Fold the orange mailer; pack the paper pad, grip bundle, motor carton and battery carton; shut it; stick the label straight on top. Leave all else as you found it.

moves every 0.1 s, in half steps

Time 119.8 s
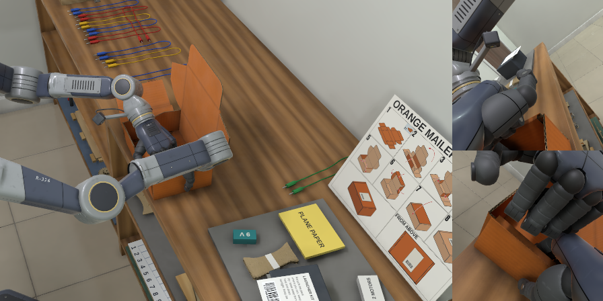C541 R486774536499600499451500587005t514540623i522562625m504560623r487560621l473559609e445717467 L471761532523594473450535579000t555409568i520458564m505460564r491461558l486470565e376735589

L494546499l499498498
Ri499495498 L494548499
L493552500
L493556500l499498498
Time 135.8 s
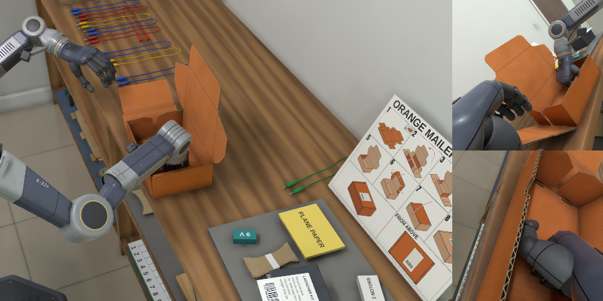C541 R475783548503599485488516598000t555591568i521542563m504539564r490539557l483535559e438731466 L420747608552581472429559539057t515489624i521417626m504417625r487417622l472415609e326755590

Rm503505502l499502497 L465578516487528484500e496500498
Rl499502497 L471584518486528483500e499494517
Rm502502501l499502497 L478568517490522485500e502492522
Rm500499502l499502497 L490534506
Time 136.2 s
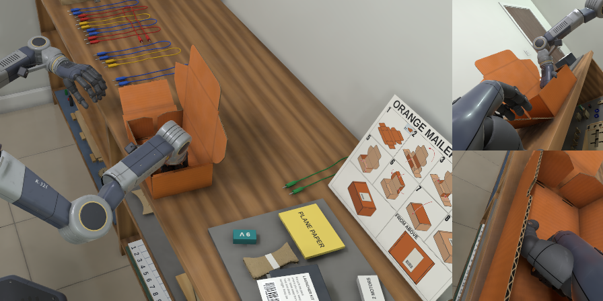C541 R474783548503599485488515598000t555591568i521542563m507543564r490539557l481536557e438731466 L414763611555571455446571545057t515489624i521417626m504417625r487417622l472415609e326754591

Rm498497502l499502497 L498508501
Rm497496502
Rm496496503
Rm496498502
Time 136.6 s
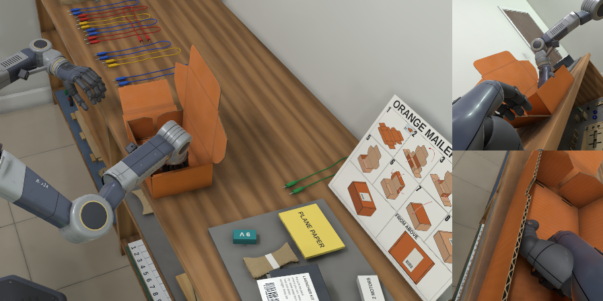C541 R475783549503599485488515598000t555591568i521542563m505538565r490538558l480538554e438731466 L414764611554571455446571546057t515489624i521417626m504417625r487417622l472415609e326754592

Rm498502500 L503500501500502500500
Rm500505499 L523506521500508500500
Rm503505500 L546512546500512500500
Rm503506500 L561516558500514500500
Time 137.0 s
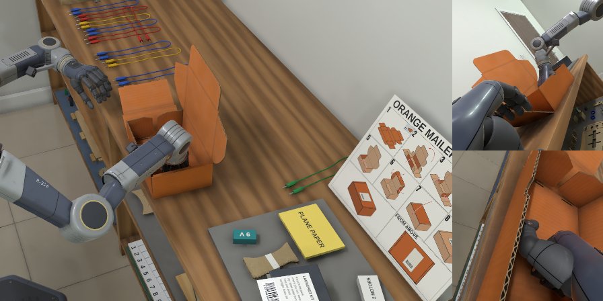C541 R475783548503599485488516598000t555591568i521542563m504540564r490538558l480538554e438731466 L419766616552571452449571548057t515489624i521417626m504417625r487417622l472415609e330750601

Rm503505501 L566514558500514500500
Rm503504502 L570508545501514502500
Rm502501504 L573500529500512500500
Rm501498505 L568488509498512497500
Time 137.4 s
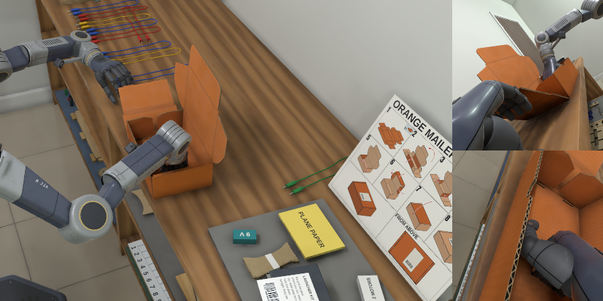C541 R474783548503599485488515598000t555591568i521542563m508544563r490538558l480538554e438731466 L433768626546570446454571553057t515489624i521417626m504417625r487417622l472415609e349736617

Rm498497504 L559478493497510495500
Rm497497504 L552470481494508494500
Rm496497503 L545466474491506494500
Rm496498501 L537462465494504494500e511498495
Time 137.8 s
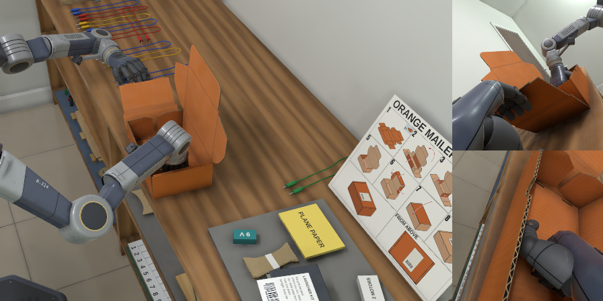C541 R475783548503599485488515598000t555591568i521542563m505538566r490538558l480538554e438731466 L445762622545565439461576552057t515489624i521417626m504417625r487417622l472415609e363729619

Rm497501499 L527462454
Rm499504498 L521464448
Rm502504498 L521468444500500500500
Rm504505499 L521474441
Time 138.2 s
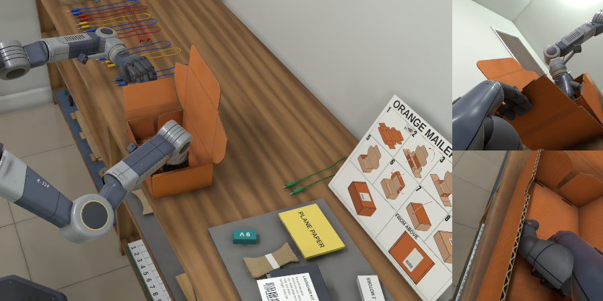C541 R475783549503599485488516598000t555591568i521542563m503540563r490538558l480538554e438731466 L451754612545564438462577552057t515489624i521417626m504417625r487417622l472415609e359734616

Rm503504500 L523480440500502500500m499500500
Rm503503501 L525488439501504502500e505508490
Rm502500503 L526498438504506502500e509504492
Rm501498505 L524506442507506503500i499499500e516502492
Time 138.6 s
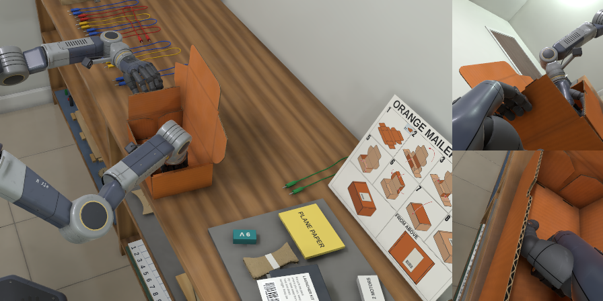C541 R474783548503599485488516598000t555591568i521542563m507543562r490538558l480538554e438731466 L456751599542566438463575554057t515489624i521418625m504417625r487417622l472415609e360737614

Rm499497505 L525512446512508507500
Rm497497505 L524518456519512511500i500497500
Rm496498504 L522524467526516514500i500496500
Rm496500502 L518524479529516515500
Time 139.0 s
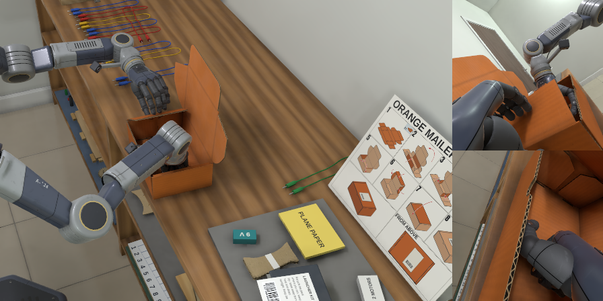C541 R474783548503599485488516598000t555591568i521542563m505538566r490538558l480538554e438731466 L461755590532576444463565567057t515489624i521418625m504417625r487417622l472415609e366733614

Rm497503499 L514520489530514517500
Rm500504498 L512520492531512515500
Rm502504498 L512522492531512515500i500501500m500500501
Rm503504498 L512524492533510514500
